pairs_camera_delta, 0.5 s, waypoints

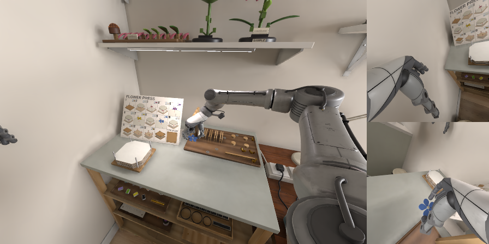R 51 89 700, -4 89 46, -98 6 -18, 32, tips 14 17 125, 17 83 124, 7 48 70, -11 45 62. L -513 83 355, 0 86 50, 45 45 -77, 104, tips 9 10 133, 25 -112 135, 6 -113 135, -11 -113 131. Base. Head -27 30. Camera 558, 0 -86 -51

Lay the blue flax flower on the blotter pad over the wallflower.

R: position x=-196 y=+0 z=-31 rotation rx=+1.4 ry=-9.3 rz=-7.0 grip=-15 thumb thumb_x=+0 thumb_y=+5 thumb_z=+0 index index_x=+0 index_y=-4 index_z=-1 middle middle_x=+0 middle_y=+0 middle_z=+0 ring ring_x=+0 ring_y=+0 ring_z=+0 | L: position x=-1 y=+0 z=+0 | base forward=+0 left=+0 turn_left=+0.0
